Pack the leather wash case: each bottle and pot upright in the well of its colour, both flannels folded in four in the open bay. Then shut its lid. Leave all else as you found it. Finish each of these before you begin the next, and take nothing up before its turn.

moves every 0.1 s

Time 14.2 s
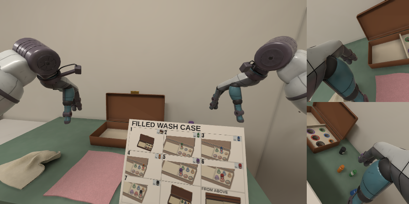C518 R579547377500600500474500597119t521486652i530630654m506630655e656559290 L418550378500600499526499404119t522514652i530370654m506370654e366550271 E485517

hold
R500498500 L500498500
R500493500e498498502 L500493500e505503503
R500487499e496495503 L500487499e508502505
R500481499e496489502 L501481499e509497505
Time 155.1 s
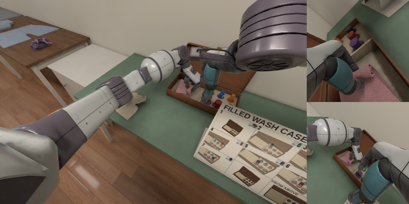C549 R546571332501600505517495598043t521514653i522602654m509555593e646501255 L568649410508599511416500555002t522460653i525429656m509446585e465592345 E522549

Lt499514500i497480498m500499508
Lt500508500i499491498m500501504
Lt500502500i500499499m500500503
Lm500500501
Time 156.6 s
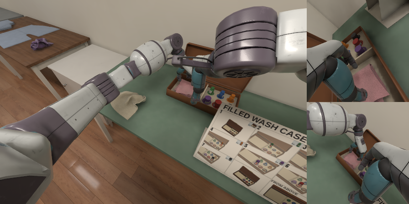C549 R538578334500600505519495598043t521514653i522602654m509555593e641503264 L554632410507599511413500550042t521485653i522399654m509446593e451590348 E522549

R467524512500501499500e472506539 L442499499497493499500e443507493
R467525510500501500500e469509539 L442499499497493499500
R468525509e469512537 L443500498498493500500
R469524510501502500500e468513536 L444501498497493500500
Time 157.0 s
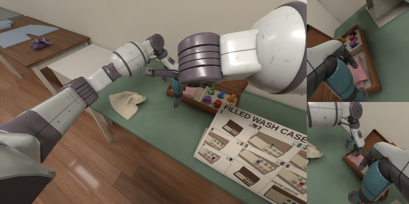C549 R525588338501600504520496598043t521514653i522602654m509555593e630506280 L531632409506599509409502541042t521485653i522399654m509446593e428592344 E522549

R469525510e468514534 L444502498497493500500
R467523511e466514532 L443499499498493500500
R468525510500501500500e467516530 L443501498498493500500
R468525510e468518528 L443501498497493500500
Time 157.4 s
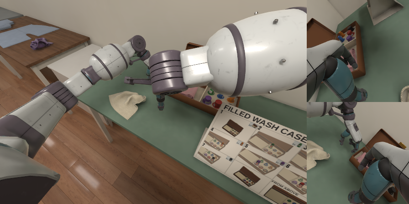C549 R512597343501600505522495597043t521514653i522602654m509555593e617511293 L508632408506600507405503531042t521485653i522399654m509446593e408592338 E522549

R468524511500502500500e465517527 L444499499497493500500
R468524511e465517525 L444499499498493500500
R468525510501501500500e466519523 L444502498498493500500
R468525510501501500500e467520521 L443501498498493500500
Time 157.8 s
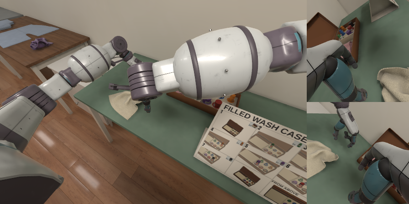C549 R499607347501600505524495597043t521514653i522602654m509555593e603519303 L485632408506600505402504521042t521485653i522399654m509446593e391590330 E522549

R468524510e466519519 L443499498497493500500
R468525510500501500500e466519517 L443500498497493500500
R468525510e464519516 L444501498498493500500
R468525510501502500500e464521515 L444501498498493500500
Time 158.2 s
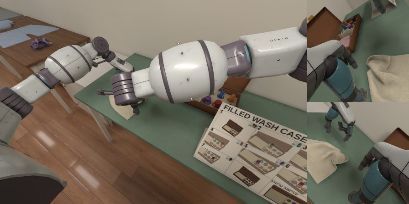C549 R486618351502600504526496597043t521514653i522602654m509555593e589526311 L462632407505600503401505511042t521485653i522399654m509446593e375585321 E522549

R468525510e470533512 L444501498498493500500
R468524511e475549508 L443499499498493500500
R470526510500501501500e479561504 L445502498498493500500
R473531509e480567500 L451509498498494500500
